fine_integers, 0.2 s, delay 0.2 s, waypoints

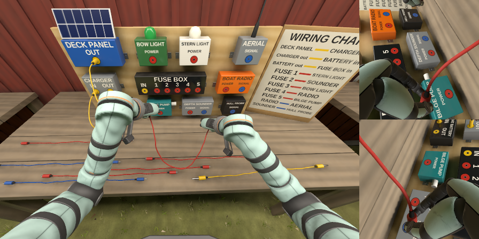R 536 -133 148, 58 -33 -74, 48 88 -1, 3, tips 13 27 104, 13 49 105, 6 38 52. L 530 120 224, 58 34 -74, -49 87 1, 3, tips 12 -28 104, 13 -51 105, 5 -37 53. Base. Head 0 36. Camera 152 0 562, 72 0 -70, 0 -100 0
53580,-13306,14847,5899,23488,-2429,347,1308,2740,10398,1320,4920,10529,562,3774,5213,53008,12026,22425,-6135,23447,2506,302,1174,-2850,10406,1311,-5074,10470,543,-3749,5251,0,0,0,-25,6307

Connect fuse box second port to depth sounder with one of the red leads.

54735,-12203,13777,4930,23694,-1999,0,1329,3562,10175,1423,4023,10249,557,3776,5291,54171,10962,22475,-5233,23656,2053,0,1294,-3650,10198,1413,-4373,10242,539,-3704,5325,-12,-63,-1,-46,6284
